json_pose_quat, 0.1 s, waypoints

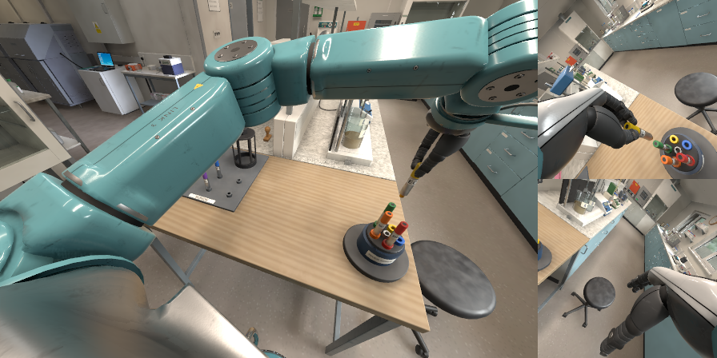R 414 -420 315, 0 0 -100, 100 0 0, 96, tips 15 -12 123, 21 106 124, 4 106 125. L 529 -47 290, -1 0 -100, -100 1 1, 7, tips 15 -36 124, 24 -57 125, 6 -59 125. Base. Head 34 42. Camera 122 46 515, 62 42 -67, 56 -83 0
{"right": {"position": [0.414, -0.420, 0.315], "rotation": [0.000, 0.707, 0.707, -0.001], "gripper": 0.096, "thumb": [0.015, -0.012, 0.123], "index": [0.021, 0.106, 0.124], "middle": [0.004, 0.106, 0.125]}, "left": {"position": [0.529, -0.047, 0.290], "rotation": [0.002, 0.702, -0.712, -0.004], "gripper": 0.007, "thumb": [0.015, -0.036, 0.124], "index": [0.024, -0.057, 0.125], "middle": [0.006, -0.059, 0.125]}, "base": [0.000, 0.000, 0.000], "head": [0.592, 0.728]}

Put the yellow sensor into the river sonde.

{"right": {"position": [0.415, -0.419, 0.315], "rotation": [0.000, 0.707, 0.708, 0.000]}, "left": {"position": [0.531, -0.076, 0.210], "rotation": [0.000, 0.701, -0.713, 0.000], "gripper": 0.000, "thumb": [0.017, -0.047, 0.120], "index": [0.023, -0.051, 0.124], "middle": [0.006, -0.053, 0.123]}, "head": [0.577, 0.729]}
